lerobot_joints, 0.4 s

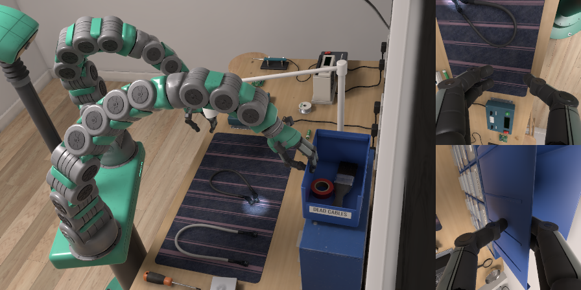R joints 37 7 -23 12 37 21 9, 777 -275 403, 54 -18 -82, 78 -25 57, 0, tips 0 -9 143, 12 6 145, -12 6 146. L joints 0 -1 -8 33 28 14 -37, 439 185 210, 17 -5 -99, -94 30 -17, 45, tips 0 32 145, 12 -31 146, -12 -30 146. Camera 677 -1163 1304, -11 75 -66, 99 0 -16
{"right_j1.pos": 37.4, "right_j2.pos": 7.0, "right_j3.pos": -22.7, "right_j4.pos": 12.5, "right_j5.pos": 36.9, "right_j6.pos": 21.4, "right_j7.pos": 9.0, "right_grip.pos": 0, "right_thumb_x.pos": 0.0, "right_thumb_y.pos": -8.9, "right_thumb_z.pos": 143.3, "right_index_x.pos": 11.5, "right_index_y.pos": 6.5, "right_index_z.pos": 145.3, "right_middle_x.pos": -11.5, "right_middle_y.pos": 6.2, "right_middle_z.pos": 145.6, "left_j1.pos": -0.2, "left_j2.pos": -0.9, "left_j3.pos": -8.1, "left_j4.pos": 33.4, "left_j5.pos": 28.3, "left_j6.pos": 14.3, "left_j7.pos": -36.6, "left_grip.pos": 36, "left_thumb_x.pos": 0.0, "left_thumb_y.pos": 31.7, "left_thumb_z.pos": 145.2, "left_index_x.pos": 11.5, "left_index_y.pos": -30.8, "left_index_z.pos": 146.1, "left_middle_x.pos": -11.5, "left_middle_y.pos": -30.3, "left_middle_z.pos": 146.2}

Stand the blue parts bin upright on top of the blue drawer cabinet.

{"right_j1.pos": 36.3, "right_j2.pos": 7.1, "right_j3.pos": -22.9, "right_j4.pos": 13.4, "right_j5.pos": 37.5, "right_j6.pos": 19.9, "right_j7.pos": 8.0, "right_grip.pos": 0, "right_thumb_x.pos": 0.0, "right_thumb_y.pos": 17.1, "right_thumb_z.pos": 127.4, "right_index_x.pos": 11.5, "right_index_y.pos": -16.2, "right_index_z.pos": 131.5, "right_middle_x.pos": -11.5, "right_middle_y.pos": -16.7, "right_middle_z.pos": 132.4, "left_j1.pos": -0.2, "left_j2.pos": -0.9, "left_j3.pos": -8.1, "left_j4.pos": 33.4, "left_j5.pos": 28.3, "left_j6.pos": 14.3, "left_j7.pos": -36.6, "left_grip.pos": 37, "left_thumb_x.pos": 0.0, "left_thumb_y.pos": 32.7, "left_thumb_z.pos": 144.4, "left_index_x.pos": 11.5, "left_index_y.pos": -31.2, "left_index_z.pos": 145.8, "left_middle_x.pos": -11.5, "left_middle_y.pos": -30.5, "left_middle_z.pos": 146.1}
